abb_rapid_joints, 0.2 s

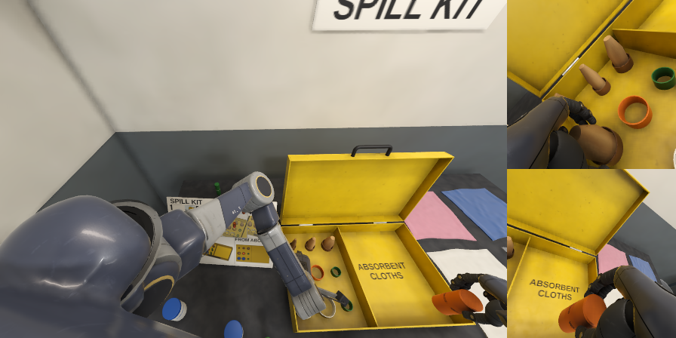R joints 89 32 -56 116 46 -94 -15, 396 -378 287, 0 0 -100, 100 9 0, 35, tips 15 20 124, 24 71 125, 6 70 125, -10 43 56, -22 42 51. L joints -11 62 -127 85 32 -83 140, 345 -33 55, 1 1 -100, -97 -26 -1, 59, tips 15 -10 124, 23 -84 126, 6 -84 125, -10 -40 65, -22 -39 59. Torso joints 752. Base. Head 28 45. Camera 105 36 796, 62 33 -71, 47 -88 0
T_ROB_R: MoveAbsJ [89.3,31.8,-55.9,115.9,45.9,-93.9,-14.7], vmax, fine, tool0;
T_ROB_R: g_MoveTo 35.4;
T_ROB_R: Set_thumb [15.4,20.1,124.5];
T_ROB_R: Set_index [23.7,70.9,125.2];
T_ROB_R: Set_middle [6.0,70.1,125.0];
T_ROB_R: Set_ring [-9.7,42.7,56.2];
T_ROB_R: Set_little [-21.7,41.8,51.0];
T_ROB_L: MoveAbsJ [-11.1,62.4,-126.6,84.6,31.9,-82.7,139.9], vmax, fine, tool0;
T_ROB_L: g_MoveTo 59.4;
T_ROB_L: Set_thumb [14.7,-9.6,124.2];
T_ROB_L: Set_index [23.2,-84.0,125.6];
T_ROB_L: Set_middle [6.0,-84.1,125.4];
T_ROB_L: Set_ring [-9.9,-40.3,65.2];
T_ROB_L: Set_little [-21.7,-39.2,58.8];
Set_torso [751.9];
Set_base [0.0,0.0,0.0];
Set_head [28.1,45.0];

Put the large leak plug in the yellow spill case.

T_ROB_R: g_MoveTo 20.5;
T_ROB_R: Set_thumb [16.4,35.6,121.5];
T_ROB_R: Set_index [22.7,62.9,123.4];
T_ROB_R: Set_middle [5.9,63.1,123.0];
T_ROB_R: Set_ring [-9.9,42.9,56.1];
T_ROB_R: Set_little [-21.1,41.0,51.6];
T_ROB_L: MoveAbsJ [-10.7,63.2,-126.1,86.0,32.2,-83.6,139.6], vmax, fine, tool0;
T_ROB_L: g_MoveTo 59.5;
T_ROB_L: Set_thumb [14.9,-9.8,124.1];
T_ROB_L: Set_index [23.1,-83.8,125.6];
T_ROB_L: Set_middle [6.0,-84.9,125.4];
T_ROB_L: Set_ring [-9.9,-40.2,66.2];
T_ROB_L: Set_little [-21.5,-39.3,59.1];
Set_base [-0.2,-0.1,0.0];
